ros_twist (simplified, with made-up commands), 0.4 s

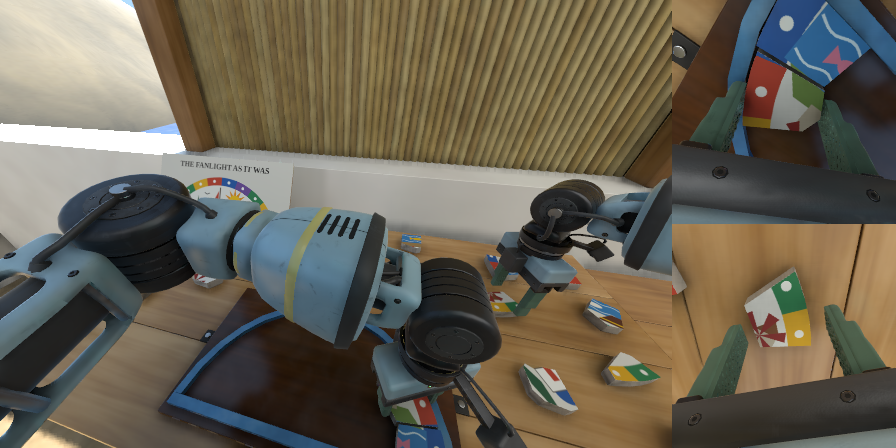R 558 -328 50, 0 0 -100, -100 -8 0, 65. L 367 -87 37, 0 1 -100, -28 96 1, 60. Base. Camera 229 6 425, 83 6 -55, 7 -100 0

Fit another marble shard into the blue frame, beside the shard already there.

right_twist: {linear: {x: 0.000, y: 0.000, z: 0.000}, angular: {x: 0.00, y: 0.00, z: 0.00}}
right_gripper: {position: 0.065}
left_twist: {linear: {x: -0.003, y: -0.004, z: 0.000}, angular: {x: 0.00, y: 0.00, z: 0.00}}
left_gripper: {position: 0.075}
cmd_vel: {linear: {x: 0.000, y: 0.000}, angular: {z: 0.000}}
